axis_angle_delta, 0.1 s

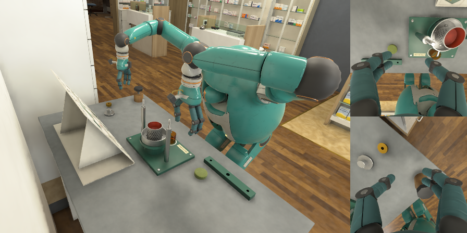R 436 -419 108, 1 1 -100, -69 -72 -1, 57, tips 0 -38 145, 12 36 147, -12 36 146. L 420 164 194, 0 -1 -100, 8 -100 1, 70, tips 0 44 145, 12 -43 147, -12 -43 147. Base. Camera 790 652 590, -47 -71 -52, -86 51 8

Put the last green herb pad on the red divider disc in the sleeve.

right position: 0.0 0.0 0.0; gripper: 5.7; thumb: 0.0 -0.1 0.0; index: 0.0 0.0 0.0; middle: 0.0 0.0 0.0
left position: 0.0 0.0 0.0; rotation: 0.09 0.04 1.00 0.1; gripper: 7.1; thumb: 0.0 0.0 0.0; index: 0.0 0.0 0.0; middle: 0.0 0.0 0.0
base: 0.3 -0.6 2.6
